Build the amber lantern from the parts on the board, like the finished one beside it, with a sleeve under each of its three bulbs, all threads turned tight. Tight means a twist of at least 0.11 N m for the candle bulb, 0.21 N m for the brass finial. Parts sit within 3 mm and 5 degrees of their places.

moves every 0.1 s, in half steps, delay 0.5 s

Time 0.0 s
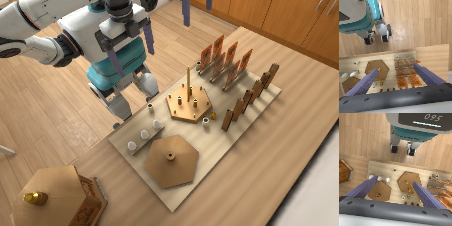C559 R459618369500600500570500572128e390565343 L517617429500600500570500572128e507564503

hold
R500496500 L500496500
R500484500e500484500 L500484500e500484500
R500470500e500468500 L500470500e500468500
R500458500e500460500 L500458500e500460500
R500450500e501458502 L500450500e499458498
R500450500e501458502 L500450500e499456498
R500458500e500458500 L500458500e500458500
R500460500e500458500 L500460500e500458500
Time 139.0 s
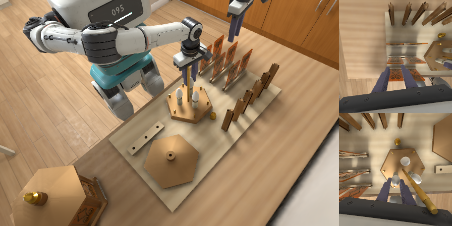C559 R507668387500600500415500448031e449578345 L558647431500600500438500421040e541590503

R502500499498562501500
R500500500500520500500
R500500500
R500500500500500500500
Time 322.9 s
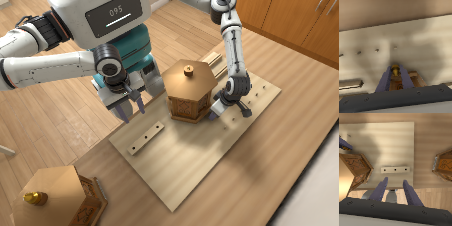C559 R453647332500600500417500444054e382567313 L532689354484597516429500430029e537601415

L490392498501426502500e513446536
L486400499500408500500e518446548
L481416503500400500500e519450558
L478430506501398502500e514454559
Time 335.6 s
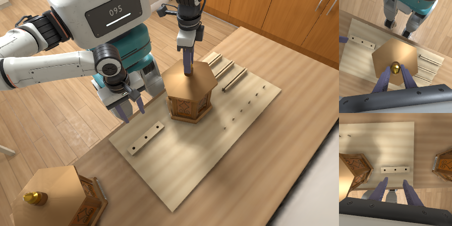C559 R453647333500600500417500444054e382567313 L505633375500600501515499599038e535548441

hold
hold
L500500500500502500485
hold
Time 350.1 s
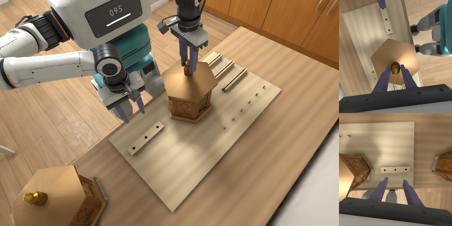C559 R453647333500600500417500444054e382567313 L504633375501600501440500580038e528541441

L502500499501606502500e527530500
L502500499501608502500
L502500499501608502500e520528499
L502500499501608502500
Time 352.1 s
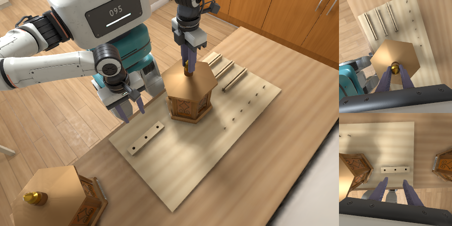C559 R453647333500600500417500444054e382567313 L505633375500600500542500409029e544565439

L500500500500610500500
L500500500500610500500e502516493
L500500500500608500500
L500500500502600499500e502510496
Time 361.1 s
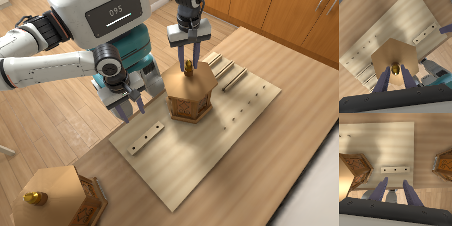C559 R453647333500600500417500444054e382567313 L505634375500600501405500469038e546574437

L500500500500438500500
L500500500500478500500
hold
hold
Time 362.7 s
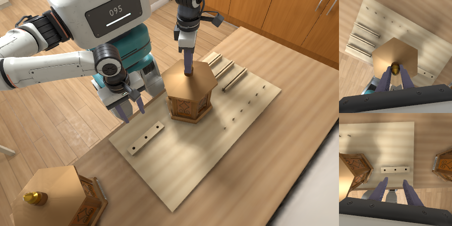C559 R453647333500600500417500444054e382567313 L505634375500600500473500404030e545569438

L500500500500526500500
hold
hold
L500500500500502500510
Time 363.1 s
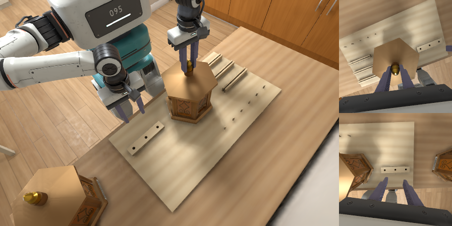C559 R453647333500600500417500444054e382567313 L504634375500600500410500457030e546573437

L500500500500502500509
hold
hold
hold
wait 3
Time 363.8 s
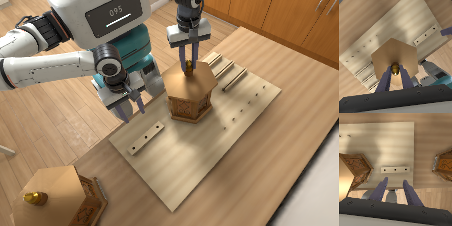C559 R453647333500600500417500444054e382567313 L504634375500600500403500476029e546574437

L500480500500500500508
L500458500
L501436502e490464504
L504422507500498500500
L519428531500494500500
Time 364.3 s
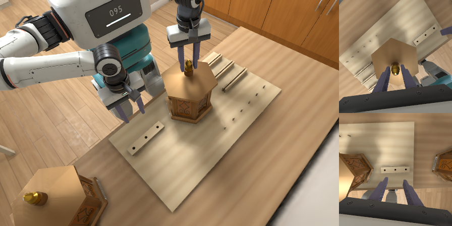C559 R453647333500600500417500444054e382567313 L504634375500600500403500476038e546574437

L539444554500490500500
L562458565500484500500e514486580
L576470566503482500500e511488589
L585482558503482500500e511506583
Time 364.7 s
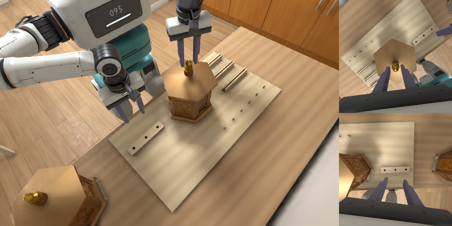C559 R453647332500600500417500444054e382567313 L505625375500600500403500476038e545570437

L590494551500482500500e512522572
L587510548500482500500e510528563
L575522546502484499500e506528556
L548528530502490499500
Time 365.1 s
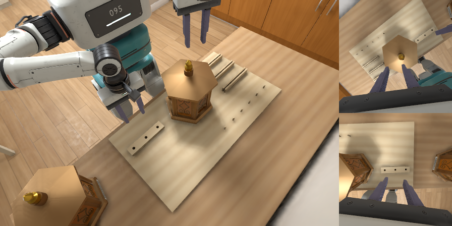C559 R453647333500600500417500444054e382567313 L513612385500600500405500469046e547565449

L523526514
L507516505
hold
hold
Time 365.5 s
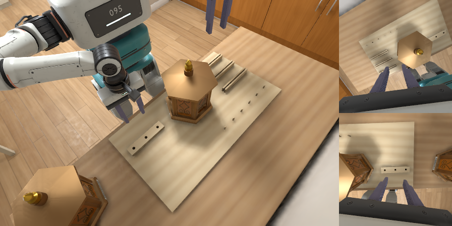C559 R453647333500600500417500444054e382567313 L532610398499600500410499456046e549569466

hold
hold
hold
hold
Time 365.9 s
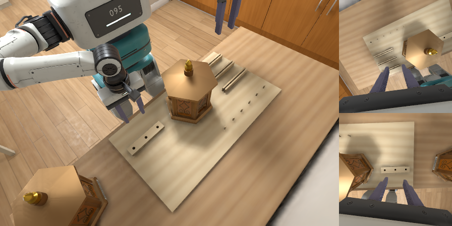C559 R453647333500600500417500444054e382567313 L539615402500600500412500452046e549573472

hold
hold
hold
hold
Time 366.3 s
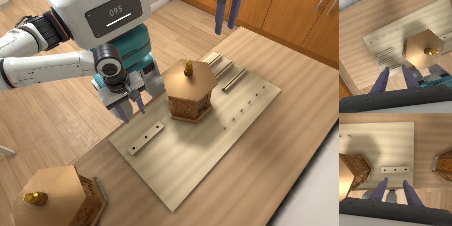C559 R453647333500600500417500444054e382567313 L539615402500600500412500452046e549573472

hold
hold
hold
hold
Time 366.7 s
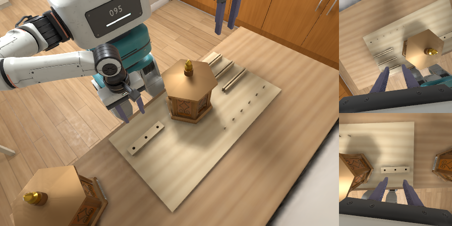C559 R453647333500600500417500444054e382567313 L539615402500600500412500452046e549573472

done
